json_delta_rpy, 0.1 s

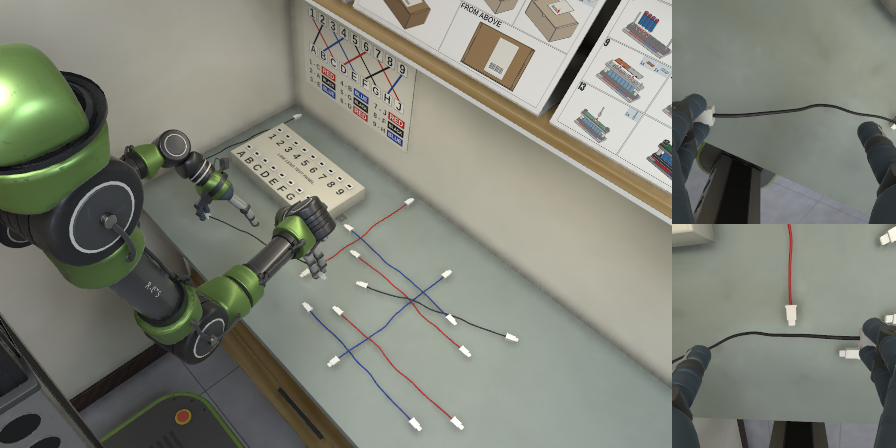R 515 -18 104, 14 10 -99, 3 -99 -10, 122, tips 0 -70 146, 12 70 147, -12 69 147. L 451 178 106, 15 -6 -99, 49 -86 13, 122, tips 0 70 145, 12 -69 147, -12 -69 147. Base. Camera 10 -735 1218, 43 49 -76, 76 -65 0

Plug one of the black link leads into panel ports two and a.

{"right": {"position": {"x": 8.8, "y": -5.9, "z": 5.1}, "rotation": {"roll": 1.3, "pitch": -0.4, "yaw": -5.9}}, "left": {"position": {"x": 11.9, "y": -3.6, "z": 5.4}, "rotation": {"roll": -0.7, "pitch": -1.0, "yaw": 3.6}, "grip": 0.96}}
